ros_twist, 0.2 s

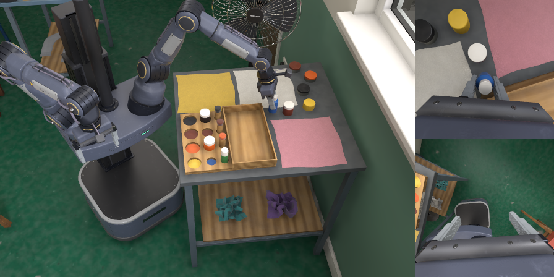R 396 -203 216, 0 0 -100, 0 -100 0, 110. L 475 518 61, 24 18 -95, 61 -80 0, 35. Base. Camera 1276 -413 1238, -52 39 -76, 60 80 -1

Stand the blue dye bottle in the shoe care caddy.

right_twist: {linear: {x: 0.000, y: 0.000, z: 0.000}, angular: {x: 0.00, y: 0.00, z: 0.00}}
right_gripper: {position: 0.110}
left_twist: {linear: {x: -0.008, y: -0.028, z: 0.176}, angular: {x: 0.00, y: 0.00, z: 0.00}}
left_gripper: {position: 0.031}
cmd_vel: {linear: {x: 0.000, y: 0.000}, angular: {z: 0.00}}
